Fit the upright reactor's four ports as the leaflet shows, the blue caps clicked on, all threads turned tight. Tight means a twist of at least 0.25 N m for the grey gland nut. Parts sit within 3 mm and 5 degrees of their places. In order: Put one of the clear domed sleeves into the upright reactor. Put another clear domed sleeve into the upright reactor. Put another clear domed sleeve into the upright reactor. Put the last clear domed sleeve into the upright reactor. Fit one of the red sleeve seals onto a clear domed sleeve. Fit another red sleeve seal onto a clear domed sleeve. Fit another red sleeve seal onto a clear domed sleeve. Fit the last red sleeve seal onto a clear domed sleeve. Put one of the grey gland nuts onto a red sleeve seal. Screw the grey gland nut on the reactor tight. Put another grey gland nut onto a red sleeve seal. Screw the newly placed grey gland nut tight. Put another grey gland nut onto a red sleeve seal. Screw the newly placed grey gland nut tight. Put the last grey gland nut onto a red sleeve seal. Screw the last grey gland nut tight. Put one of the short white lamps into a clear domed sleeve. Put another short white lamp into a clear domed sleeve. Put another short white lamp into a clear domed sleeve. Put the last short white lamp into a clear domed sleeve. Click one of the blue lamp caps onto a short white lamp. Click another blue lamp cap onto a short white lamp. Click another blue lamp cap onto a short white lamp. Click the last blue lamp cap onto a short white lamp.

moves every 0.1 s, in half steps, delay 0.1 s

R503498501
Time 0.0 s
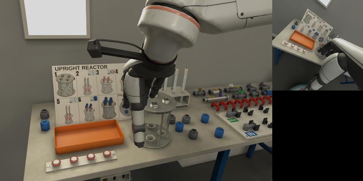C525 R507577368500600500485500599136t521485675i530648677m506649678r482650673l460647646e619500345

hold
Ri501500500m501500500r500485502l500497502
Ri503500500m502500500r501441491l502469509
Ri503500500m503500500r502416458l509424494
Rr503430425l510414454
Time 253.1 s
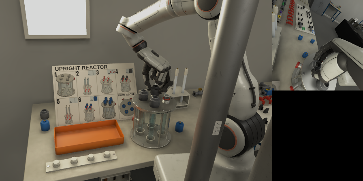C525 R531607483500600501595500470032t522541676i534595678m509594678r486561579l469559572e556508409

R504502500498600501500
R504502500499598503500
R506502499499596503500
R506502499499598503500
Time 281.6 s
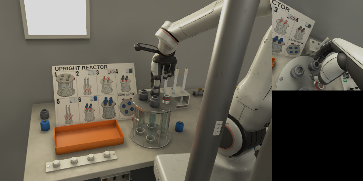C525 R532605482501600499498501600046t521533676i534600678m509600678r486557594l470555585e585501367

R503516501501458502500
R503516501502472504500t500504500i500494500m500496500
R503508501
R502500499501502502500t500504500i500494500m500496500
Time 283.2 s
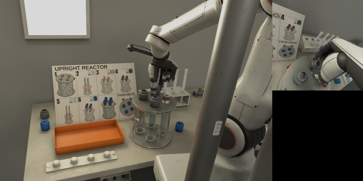C525 R532608482499600500540500591032t521541676i534593678m508593677r486557586l470557578e581500376

R500498500497592499500r500501496l500501497
R502498499497592499500
R502500499497592499500
R502500499497592499500t505536487r499502498l500501498
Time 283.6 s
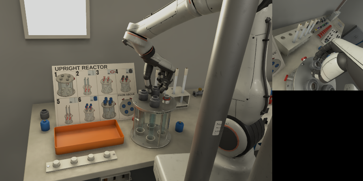C525 R532608482500600501593500536032t521541676i534593678m508593677r486559581l469558574e564503396

R502498499496590502500
R504500498496590502500
R503500496498578501500
R501500493498564501500t515537487i496482494m499480492r500501499
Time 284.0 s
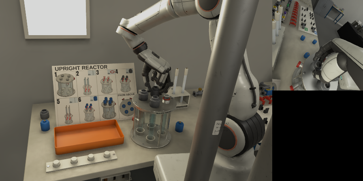C525 R532608483500600501597500477031t514541675i535591678m509595678r486560580l469559572e557508408

R501500493496560502500
R502498499499556503500t520536488i496481494
R502498499499536503500
R501498497499516503500t524536487i495481493
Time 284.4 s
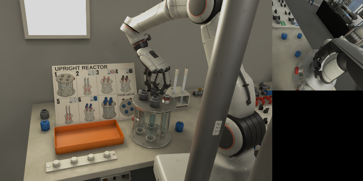C525 R532608483501600500575500434029t509542675i536592678m508593677r486561579l469559572e555512418

hold
hold
Rt513523494i497488497m500489496
R500498496500500500500t502504500i500498500m500498500
Rt499499500i500501500m500501500
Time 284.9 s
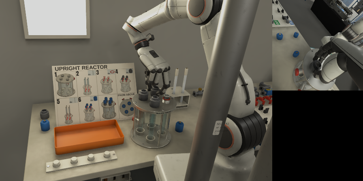C525 R532608483500600500574500433031t514541675i535592678m508594677r486561579l469559572e555512418

R500500496499500503500t500499500i500501500
R501500497t500499499i499502499m500501499
Rt500498500i499501500m500502500
Rt503493500i499506500m500507500r500498503l501498503
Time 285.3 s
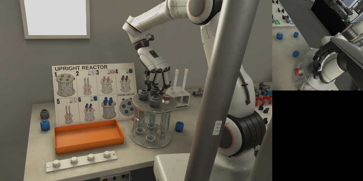C525 R531608483500600500574500433036t513538675i536595678m508596677r486561579l469559572e555512418

Rt505494501i498506500r500498505l500498505
Rt506496501m500503500r500496507l501497508
Ri499501500r500498508l501498507
Rt503500500m501501501r500500506l501500504
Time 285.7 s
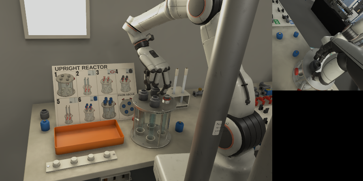C525 R531608483500600500574500433047t518532676i534601678m508601677r486558584l469557577e555512418

R503496496500498500500t502497500i500502500m501505501r500501505l501500502
R500476496500496500500i500503500m501506501r500500503l501500503
R492456493500492500500i500503500m500507501r500500503
R468444485499474503500m500501500r500500502
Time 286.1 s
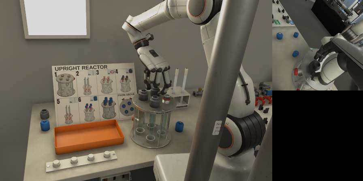C525 R531606482500600499575500434052t521530676i534602678m509604678r486558592l470556582e555512417

R440446474495456503500t500499500m500498499l500500501
R418456465495444503500
R407470461493436504500
R403476459492432502500
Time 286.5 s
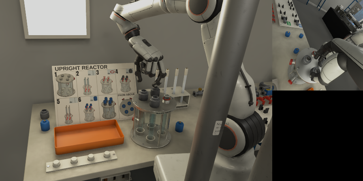C525 R516594476498600495594500465054t521529676i534604678m509605677r486558594l470556584e551510409

R404478460492432502500
R403478459491430500500
R402476460491430500500
R400478465491432500500
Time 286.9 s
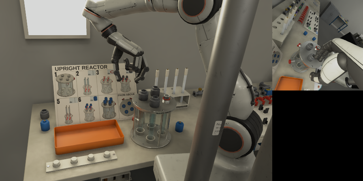C525 R495590467503599488598499518054t521529676i534604678m509604677r486558594l470556584e543511404

R399482472493430499500
R396488480493428499500
R394490490492428497500
R394494503494428496500
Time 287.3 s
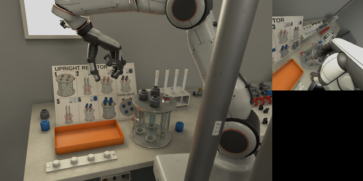C525 R475587462512598486579499561054t521529676i534604678m509604677r486558594l470556584e536513401

R394500512496430497500
R395506523496432497500
R399510535496434497500
R403514544499436498500
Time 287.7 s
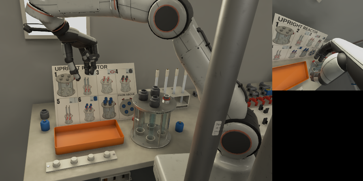C525 R452587464525596490536500593054t521529676i534604678m509604677r486558594l470556584e525521400

R408518548501438497500
R409518550502438499500
R410518552502440499500
R410518553504440500500
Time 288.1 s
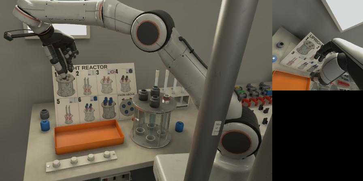C525 R431591474533594503488501599054t521529676i534604678m509604677r486558594l470556584e516530404

R409520554504438500500
R410520553504438500500
R415526553504440500500
R423544547505448502500
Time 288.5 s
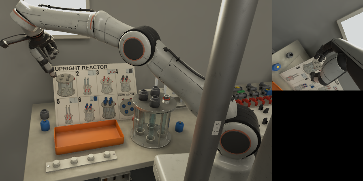C525 R409596487532592522440502580054t521529676i534604678m509604677r486558594l470556584e506547411

R436566541506458504500
R461586529504474504500
R483598515503488505500
R495606507501494506500
